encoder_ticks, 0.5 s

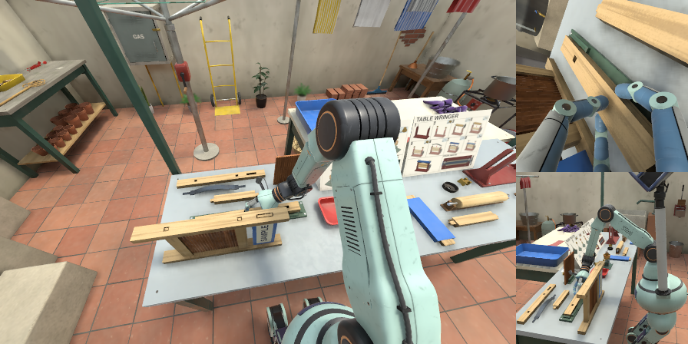R joints 1 41 116 77 55 19, 408 190 868, 0 80 -60, 0 -60 -80, 23, tips 0 1 143, 25 13 146, -26 14 146. Torso joints 277. Base. Head -9 49. Camera 50 198 1525, 65 -10 -75, -16 -99 0
2063,2511,3369,2928,2673,2264,23,0,1,143,25,13,146,-26,14,146,277,0,0,2048,1945,2602

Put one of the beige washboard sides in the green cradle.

2070,2545,3358,2952,2703,2226,8,0,3,141,11,8,141,-12,8,141,277,0,0,2048,1945,2602
